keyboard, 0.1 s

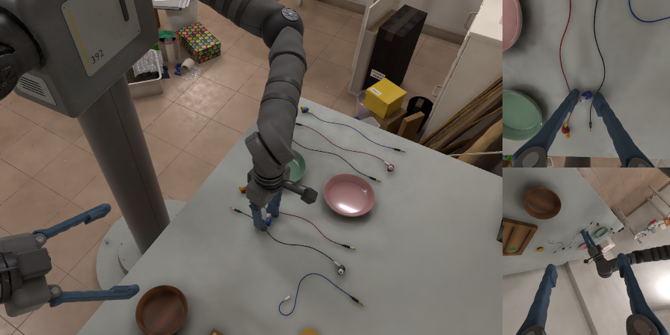R -219 603 299, 67 54 51, -41 -31 86, 124. L 34 838 500, 0 100 0, -62 0 -78, 31. Camera 1654, 0 79 61, 100 0 0

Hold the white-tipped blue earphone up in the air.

L> x31
